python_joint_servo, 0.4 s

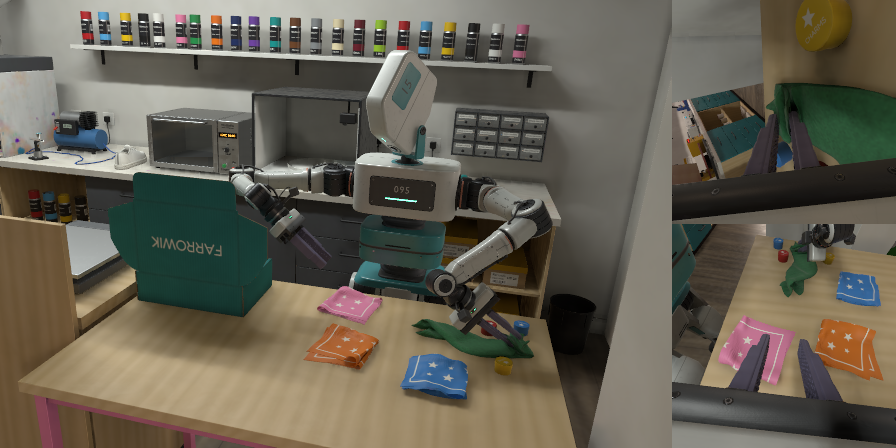R joints 83 74 -78 112 -48 67 -60, 398 -171 164, -1 76 -65, 100 1 -1, 41. L joints 97 28 -124 88 -95 112 76, 428 360 33, -25 76 -60, 19 -57 -80, 16. Torso joints 327. Base. Camera 1767 224 747, -92 -24 -32, -27 96 4
right.servo_j([1.444, 1.296, -1.361, 1.954, -0.839, 1.168, -1.044])
right.gripper.move(0.041)
left.servo_j([1.692, 0.482, -2.158, 1.538, -1.658, 1.953, 1.321])
left.gripper.move(0.016)
torso.move(0.327)
base.move(0.000, 0.000, 0.000)

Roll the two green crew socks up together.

right.servo_j([1.442, 1.296, -1.362, 1.955, -0.841, 1.166, -1.045])
left.servo_j([1.745, 0.475, -2.148, 1.554, -1.600, 1.906, 1.326])
torso.move(0.328)
